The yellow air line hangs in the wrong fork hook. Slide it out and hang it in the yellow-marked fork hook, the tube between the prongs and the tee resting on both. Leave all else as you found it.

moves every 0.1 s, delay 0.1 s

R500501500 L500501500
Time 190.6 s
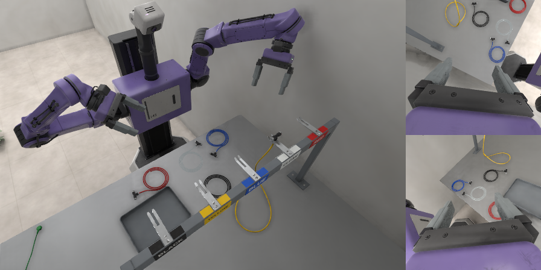C549 R445639385581558499492510401094e337663391 L554630416478587456420509559094e498616476

R500500500 L500500500
R500497500e501494500 L500497500e501495501
R500492500e501489500 L500492501e501490501
R500486501e501483500 L500486501e500484501
R500481501e501478500 L499481501e501479501
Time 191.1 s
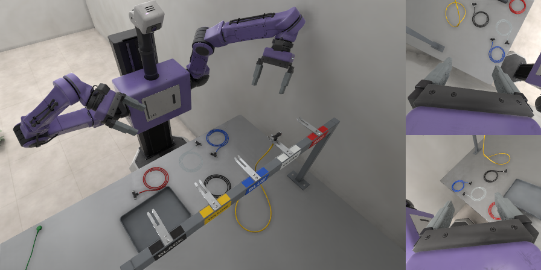C549 R445637385581558499492510401094e337662391 L554628416478587456420509559094e498615476

R500476501e501473500 L499476500e502476502
R500471500e502470499 L500472500e505474503
R500470500e503469499 L500470500e506473504
R500472500e502470499 L500472500e504473503
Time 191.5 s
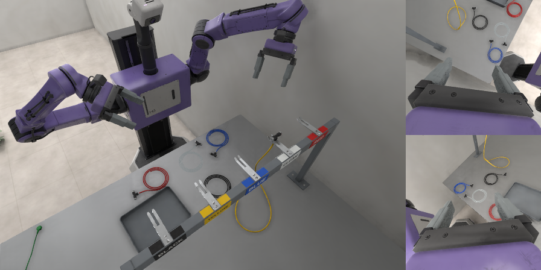C549 R445629385581558499492510401094e337654391 L554620416478587456420509559094e499608476

R500475500e501472500 L500475500e502473501
R500475500e501472500 L500476500e501473501
R500475500e501472500 L500476500e501473501
R500474500e501472500 L500475500e502473501
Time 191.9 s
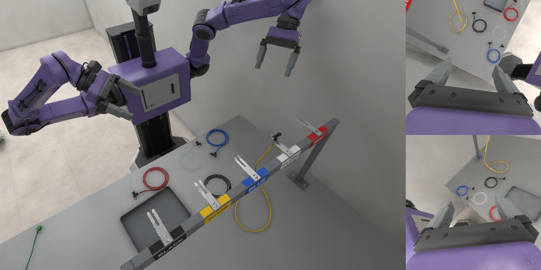C549 R445619385581558499492510401094e338644391 L554610416478587456420509559094e499598477

R500475500e501472500 L500475501e501474501
R500475500e501472500 L500475501e502474501
R500476500e501473500 L500476500e501474501
R500476500e501473500 L500476500e501474500
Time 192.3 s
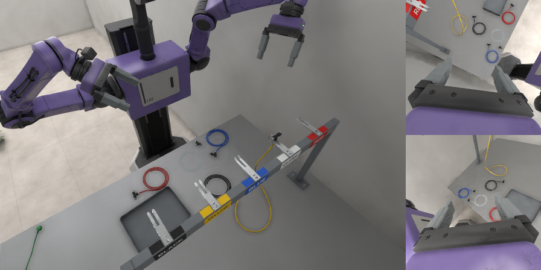C549 R445610385581558499492510401094e338635391 L554601417478587456420509559094e499589477

R500475500e501472500 L500475500e501474501
R500476500e501473500 L500476500e501474501
R500475501e501472500 L500475500e502474502
R500476501e501473500 L500476500e501474501
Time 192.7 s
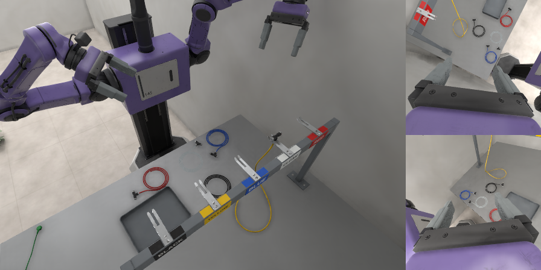C549 R445601385581558499492510401094e338626391 L554592416478587456420509559094e499580476

R500475500e501472500 L500476501e501474501
R500475500e501472500 L500476501e501474501
R500475500e501473500 L499475500e501474501
R500476500e501473499 L499475500e501474501
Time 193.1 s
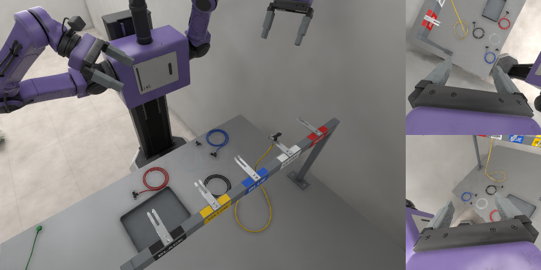C549 R445592385581558499492510401094e338617391 L554583417478587456420509559094e499572476

R500476500e501473499 L500476500e501474501
R500476500e501473500 L500476500e501474501
R500476500e500473500 L500477500e501474501
R500476501e501473500 L500476500e501474501
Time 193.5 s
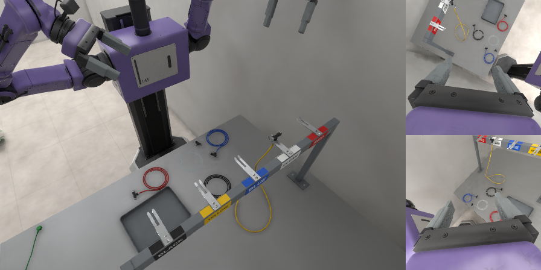C549 R445583385581558499492510401094e338609391 L554574416478587456420509559094e499563476

R500476501e501473500 L500476501e500474501
R500478500e500474500 L500478501e499474500
R500482500e499476501 L500482500e497475498
R500487500e499482500 L500488500e498481499
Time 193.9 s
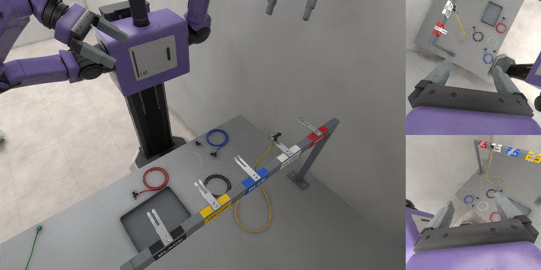C549 R445575385581558499492510401094e338600391 L554566417478587456420509559094e499554476

R500493500 L500493500e499489500
R500497500
hold
hold
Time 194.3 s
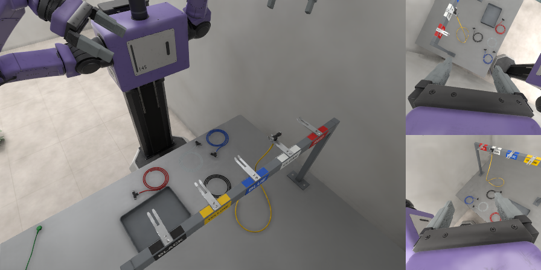C549 R445571385581558499492510401094e337596391 L554562416478587456420509559094e498549476

hold
B502500500
L499501500 B511500500
B526500500
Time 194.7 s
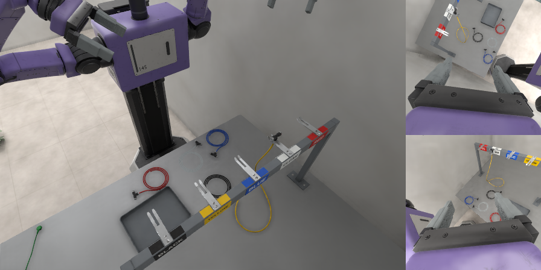C549 R445571385582558499492510401094e337596391 L554562416478587456420510559094e498549475

B539500500
B543500500
B537500500
B522500500
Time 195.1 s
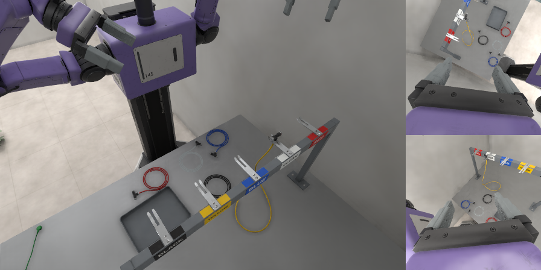C549 R455572370581558499492510401094e346596379 L565563402477587456420509559094e506549464

hold
hold
hold
hold
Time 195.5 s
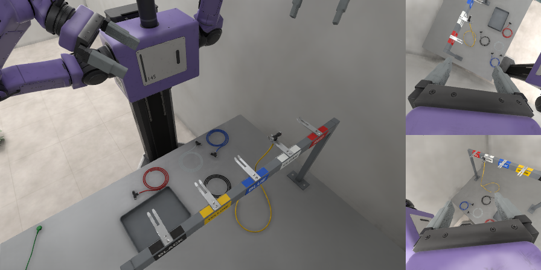C549 R456571370582558499492510401094e349596374 L565562401478587456420510559094e510549459

hold
hold
hold
hold
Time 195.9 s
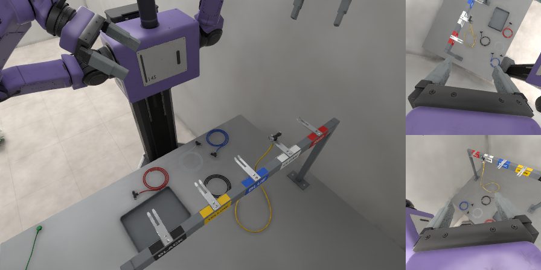C549 R457572368581558499492510401094e349596375 L566563399477587456420509559094e510549459

hold
hold
hold
hold
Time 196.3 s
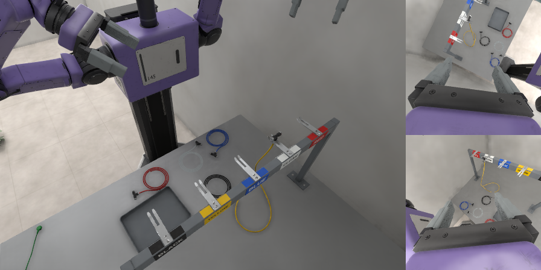C549 R456571369581558499492510401094e349596375 L566562400478587456420509559094e510549459

R507504499500502501500
R516507497501504503494
R529512493502508505500
R541516489502511507493
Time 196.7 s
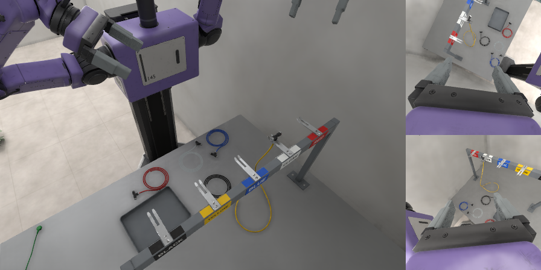C549 R459572368580560497489510401088e350594374 L565562400478587456420510559094e510549459

R551520486503514508500
R557523485503515509495
R559524485503516510500
R560524485503517510495
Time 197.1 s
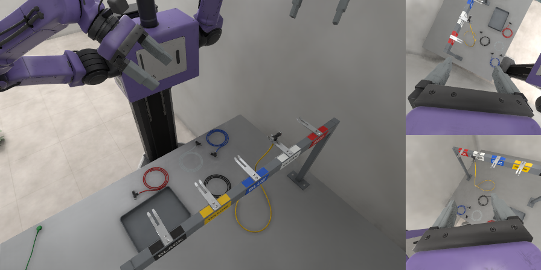C549 R477579363572568488472512405078e360583370 L566562400478587456420509559094e510549459

R561524485503517510500
R561524485503517510494
R561524485502517510500
R561524485502518509495
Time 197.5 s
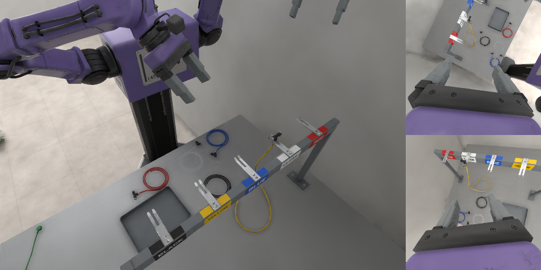C549 R497587358559577478453511413067e381569368 L566562400478587456420509559094e510549459

R561524485502517509500
R560524485503517509500
R560524485503517510500
R559523486503517510500
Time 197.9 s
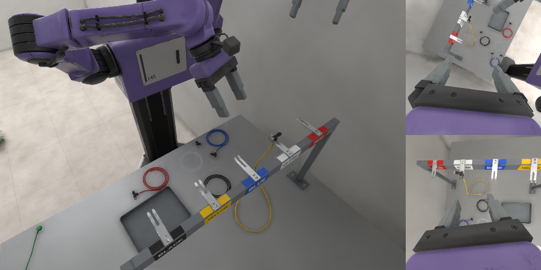C549 R518595353544585470435507424062e407562371 L566562400478587456420509559094e510549459

R554521488502516509500
R547518490502513507500
R536514493501510505500
R526510495501507503500
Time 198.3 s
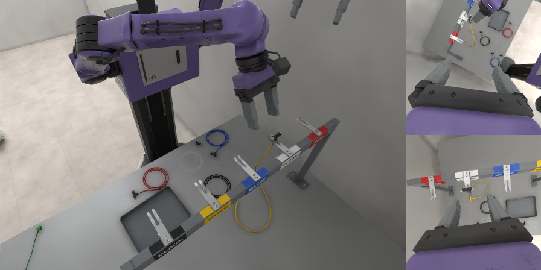C549 R536602348528590467422501437062e436567379 L566562400478587456420509559094e510549459

R514506497
R506503499500502500500
hold
hold
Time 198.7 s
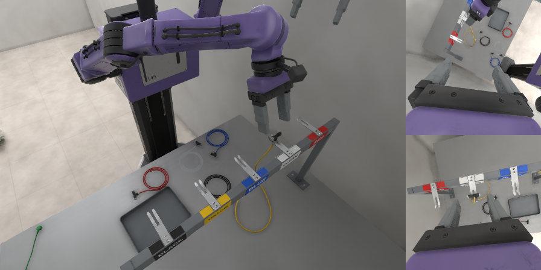C549 R541604347525591466419500441062e448572385 L566562400478587456420509559094e510549459

hold
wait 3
R499502500
hold
hold
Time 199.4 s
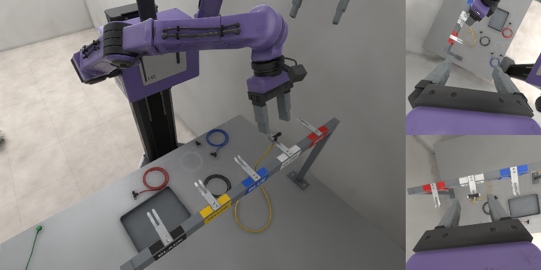C549 R541604347525591466419500441062e448572385 L566562400478587456420509559094e510549459

hold
R501507498
R503513495500500500491
R505520492
R506523491500500500494
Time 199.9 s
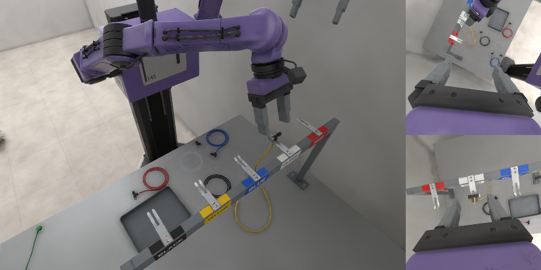C549 R542605347525591466419500441055e448573384 L566562400478587456420509559094e510549459

R505522492
R504518494
R502511496
hold
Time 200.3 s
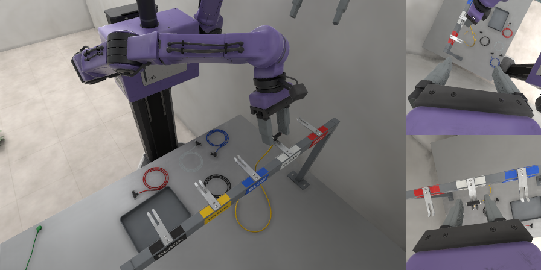C549 R544612344525591466419500441049e449577383 L566562400478587456420509559094e510549459

hold
R500501500500500500460
R500501500500500500460
R500501500500500500460
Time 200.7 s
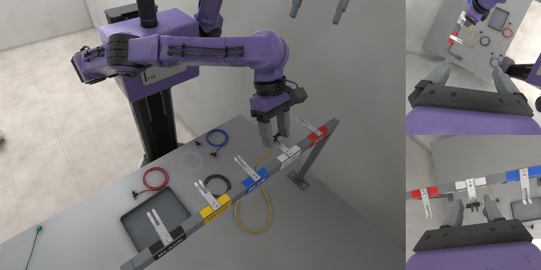C549 R544613343525591466419500441047e450578383 L566562400478587456420509559094e510549459

R500501500500500500490
R499501501500500500490
R499501501500500500490
hold
hold
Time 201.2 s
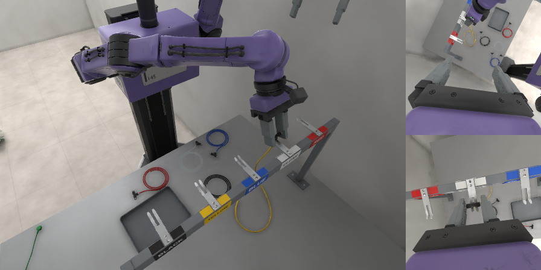C549 R544613343525591466419500441035e450578383 L566562400478587456420509559094e510549459

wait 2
R499497501
R497494503
R493494509
R488496514
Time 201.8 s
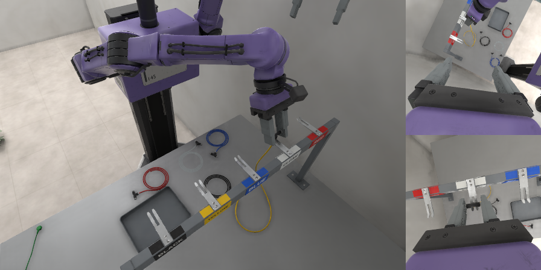C549 R543612344525591466419500441035e450577383 L566562400478587456420509559094e510549459

R481498515
R475500512
R467501501
R461501488
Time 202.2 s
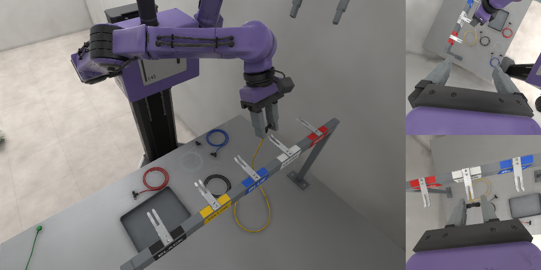C549 R537611348525590465419500441035e442571380 L566562400477587456420509559094e510549459

R453501475
R448501466
R444502461
R443502459
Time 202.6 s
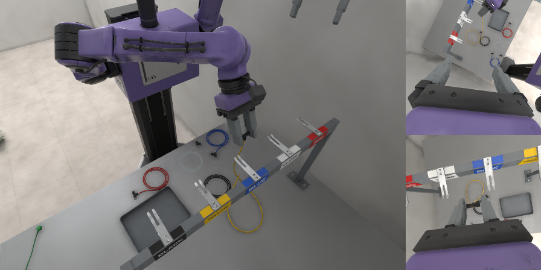C549 R521611340525590466419501441035e427567372 L566562400477587456420509559094e510549459

R444502459
R445501460
R451501462
R459501465
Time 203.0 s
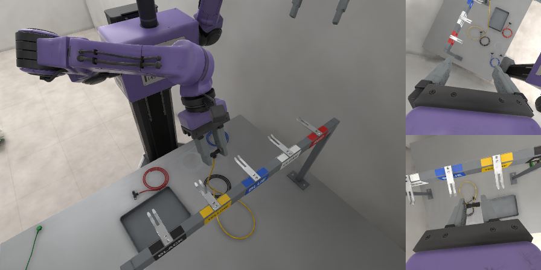C549 R502611326526591466419501441035e409568366 L566562400477587456420509559094e510549459

R473501470
R486501477
R495501486
hold
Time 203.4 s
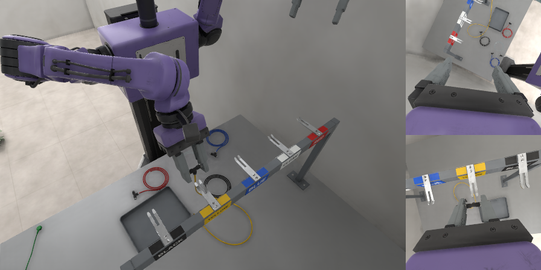C549 R493611316525591466419501441035e401570364 L566562400478587456420509559094e510549459

R500501498
hold
hold
hold
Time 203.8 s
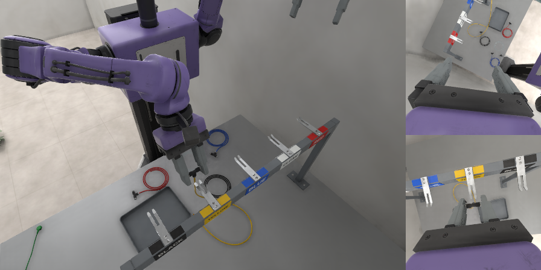C549 R493611315525591466419500441035e401570364 L566562400478587456420509559094e510549459

R503502496
R506503492
R509502488
R510502486
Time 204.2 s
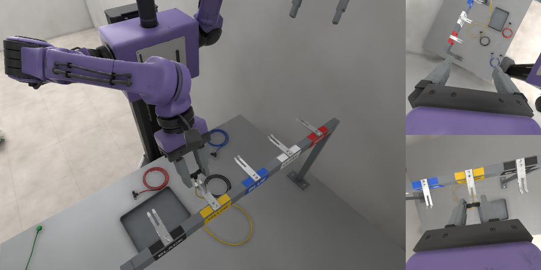C549 R494611314525591466419500441035e403571364 L566562400478587456420509559094e510549459

R510502485
R510504487
R507506491
R504508495
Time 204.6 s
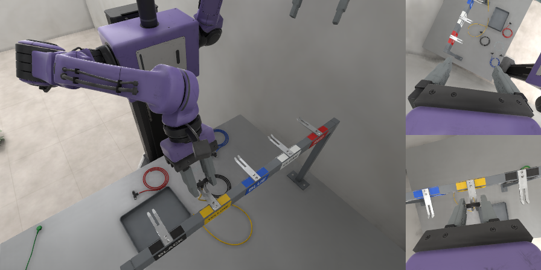C549 R498612309525591466419500441035e408572363 L566562400478587456420509559094e510549459

hold
hold
hold
hold
R500503500500500500520
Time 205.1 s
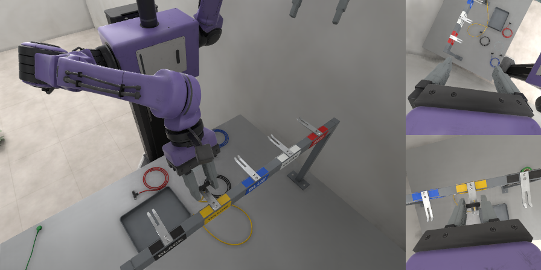C549 R498613308525591466419500441035e409573362 L566562400478587456420509559094e510549459

hold
hold
hold
R499499501500500500505
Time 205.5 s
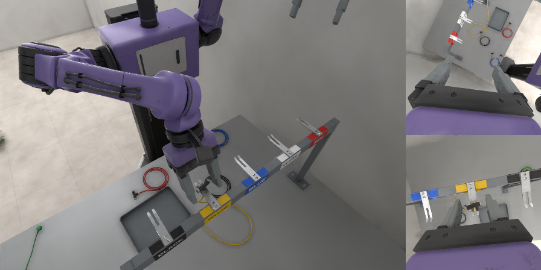C549 R499614308525591466419500441055e409573362 L566562400478587456420509559094e510549459

R498494503
R496486506500500500509
R492478510
R488471516500500500512
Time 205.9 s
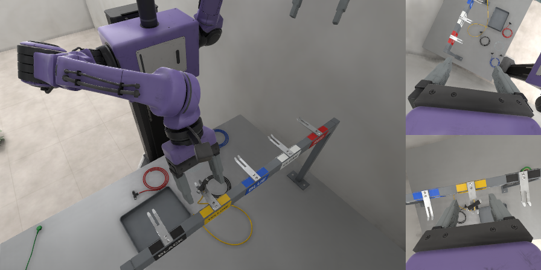C549 R498612309525591466419500441069e409572363 L566562400478587456420509559094e510549459

R482469524
R478471531500500500509e475480514
R476475533
R477479532500500501504
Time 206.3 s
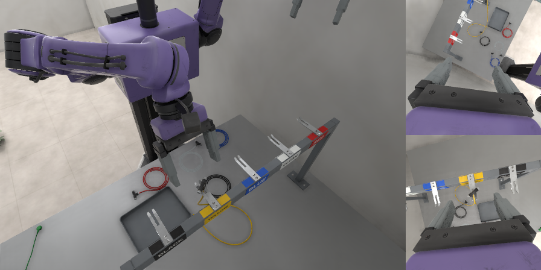C549 R493602316525590466419500441090e402567366 L566562400477587456420509559094e510549459

R481485526
R487490519
R492495510
hold
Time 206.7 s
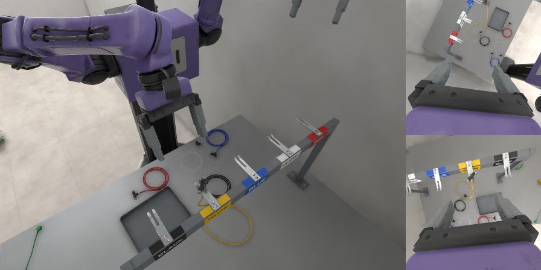C549 R486595325525590465419500441094e394563370 L566562400478587456420509559094e510549459

R499501501
hold
hold
hold
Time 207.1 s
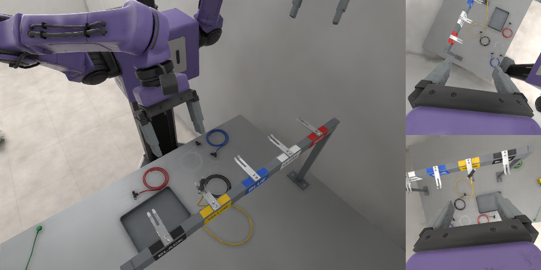C549 R485595326525591466419500441094e393563370 L566562400478587456420509559094e510549459

hold
hold
hold
hold
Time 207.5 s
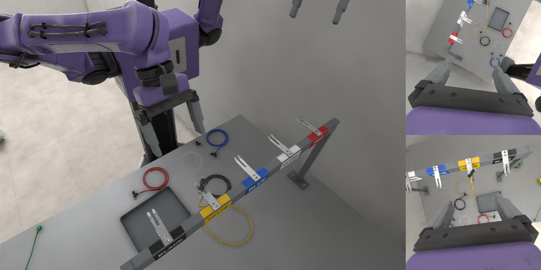C549 R485595326525591466419500441094e393563370 L566562400478587456420509559094e510549459

hold
hold
hold
hold
